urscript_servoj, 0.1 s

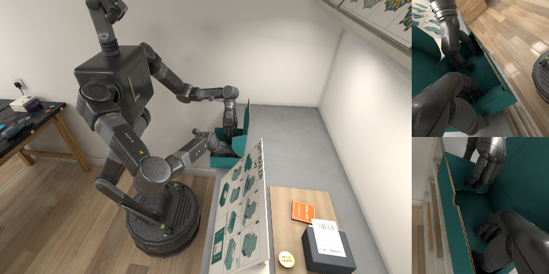R joints 58 36 -89 101 42 -45 31, 428 -43 837, 0 1 -100, 68 73 0, 29, tips 15 25 124, 21 69 125, 4 69 125, -13 69 121, -27 71 109. L joints 29 21 -24 89 61 -90 -60, 437 129 862, 0 5 -100, -4 100 4, 34, tips 15 -27 123, 21 -75 125, 4 -76 125, -12 -75 122, -28 -73 109. Torso joints 370. Base. Camera 491 -794 1606, -14 76 -64, 99 15 -4
servoj([1.0103, 0.6229, -1.5513, 1.7699, 0.7412, -0.7769, 0.5348]) # right
rq_move(179) # right
set_thumb([0.015, 0.025, 0.124]) # right
set_index([0.021, 0.069, 0.125]) # right
set_middle([0.004, 0.069, 0.125]) # right
set_ring([-0.013, 0.069, 0.121]) # right
set_little([-0.027, 0.071, 0.109]) # right
servoj([0.5023, 0.3688, -0.4275, 1.5554, 1.0674, -1.5748, -1.0410]) # left
rq_move(165) # left
set_thumb([0.015, -0.027, 0.123]) # left
set_index([0.021, -0.075, 0.125]) # left
set_middle([0.004, -0.076, 0.125]) # left
set_ring([-0.012, -0.075, 0.122]) # left
set_little([-0.028, -0.073, 0.109]) # left
set_torso([0.370])
set_base([0.000, 0.000, 0.0000])

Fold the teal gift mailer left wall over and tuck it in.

servoj([0.9922, 0.6202, -1.5569, 1.7552, 0.7202, -0.7612, 0.5380]) # right
rq_move(184) # right
set_thumb([0.015, 0.027, 0.124]) # right
set_index([0.022, 0.070, 0.126]) # right
set_middle([0.003, 0.069, 0.126]) # right
set_ring([-0.013, 0.070, 0.121]) # right
servoj([0.5094, 0.3684, -0.4370, 1.5520, 1.0559, -1.5808, -1.0340]) # left
rq_move(209) # left
set_thumb([0.015, -0.030, 0.123]) # left
set_index([0.021, -0.070, 0.125]) # left
set_middle([0.004, -0.074, 0.125]) # left
set_base([0.000, 0.000, 0.0002])
